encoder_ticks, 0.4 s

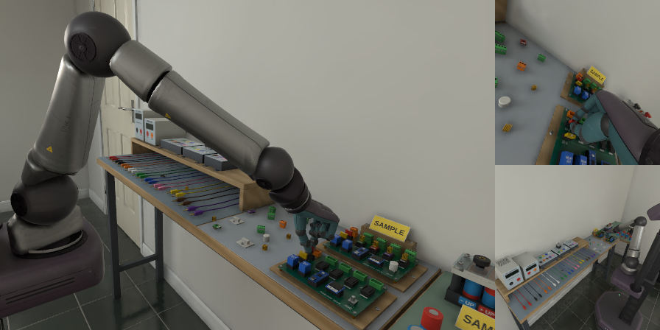R joints 66 32 22 93 35 27 -70, 493 -372 44, 9 -4 -99, 98 -15 10, 0, tips 16 39 124, 18 52 126, 6 45 62, -10 43 56, -22 42 50. Torso joints 537. Base. Camera -24 -720 375, 65 72 -24, 75 -66 6
2801,2410,2293,3110,2444,2352,1253,0,16,39,124,18,52,126,6,45,62,-10,43,56,-22,42,50,537,0,0,2048

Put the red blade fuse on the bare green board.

2812,2410,2307,3127,2459,2324,1238,0,20,59,116,21,32,116,6,45,62,-10,44,56,-22,42,50,536,0,0,2048
